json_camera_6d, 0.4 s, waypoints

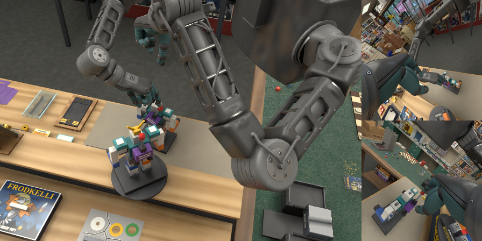R -114 -55 1038, 15 67 73, 99 -7 -14, 27, tips 15 25 124, 12 91 126, 7 43 74, -10 40 66. L -63 -166 793, -6 66 75, 53 66 -53, 19, tips 15 -23 124, 15 -70 125, 6 -44 74, -10 -40 66. Base. Camera 979, 6 -66 -75
{"right": {"position": [-0.114, -0.055, 1.038], "rotation": [0.047, -0.740, 0.671, 0.988, -0.066, -0.142], "gripper": 0.027, "thumb": [0.015, 0.025, 0.124], "index": [0.012, 0.091, 0.126], "middle": [0.007, 0.043, 0.074], "ring": [-0.010, 0.040, 0.066]}, "left": {"position": [-0.063, -0.166, 0.793], "rotation": [0.844, -0.366, 0.392, 0.533, 0.659, -0.531], "gripper": 0.019, "thumb": [0.015, -0.023, 0.124], "index": [0.015, -0.070, 0.125], "middle": [0.006, -0.044, 0.074], "ring": [-0.010, -0.040, 0.066]}, "base": [0.000, 0.000, 0.000]}

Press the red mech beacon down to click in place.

{"right": {"position": [-0.118, -0.057, 1.041], "rotation": [0.045, -0.750, 0.660, 0.993, -0.038, -0.110], "gripper": 0.010, "thumb": [0.015, 0.024, 0.124], "index": [0.018, 0.056, 0.123], "middle": [0.007, 0.044, 0.073], "ring": [-0.010, 0.040, 0.065]}, "left": {"position": [-0.063, -0.167, 0.793], "rotation": [0.844, -0.367, 0.391, 0.532, 0.660, -0.530], "gripper": 0.019, "thumb": [0.014, -0.024, 0.125], "index": [0.015, -0.070, 0.125], "middle": [0.006, -0.044, 0.074], "ring": [-0.010, -0.040, 0.067]}, "base": [0.000, 0.000, 0.000]}
